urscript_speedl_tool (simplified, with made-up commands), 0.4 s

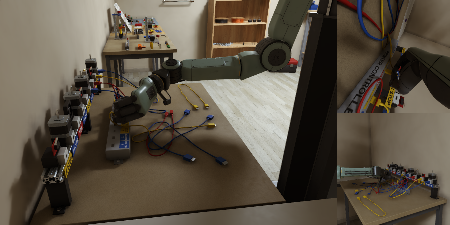R -183 371 752, -93 35 -12, 13 0 -99, 0, tips 21 46 129, 25 64 131, 8 53 86, -13 49 76. Base. Camera 434, 0 43 90, 100 1 0

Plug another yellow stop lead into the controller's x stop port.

speedl(in_tool([0.007, 0.001, 0.004, 0.00, 0.00, 0.00]), a=5)
rq_move(255)
set_thumb([0.000, 0.006, -0.003])
set_index([0.002, -0.005, -0.002])
set_middle([0.000, 0.000, -0.002])
set_ring([0.000, 0.000, -0.004])
set_base([0.000, 0.000, 0.000])
